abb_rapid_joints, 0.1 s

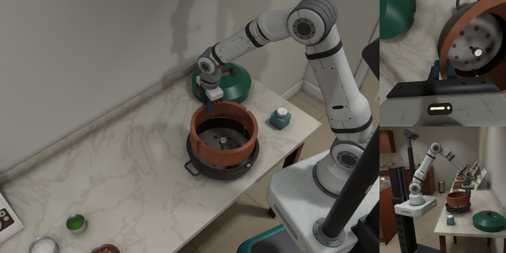R joints -30 28 110 -2 41 -61, 496 250 156, 4 -1 -100, -100 -6 -4, 16. Torso joints 520. Base. Camera -339 706 1128, 60 -27 -75, -42 -91 0
MoveAbsJ [-30.5,27.5,110.2,-2.0,40.6,-61.4], vmax, fine, tool0;
g_MoveTo 16.3;
Set_torso [520.3];
Set_base [0.0,0.0,0.0];

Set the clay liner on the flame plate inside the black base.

MoveAbsJ [-29.8,28.5,108.4,-0.2,44.2,-63.5], vmax, fine, tool0;
g_MoveTo 0.6;
Set_base [0.1,0.0,0.0];
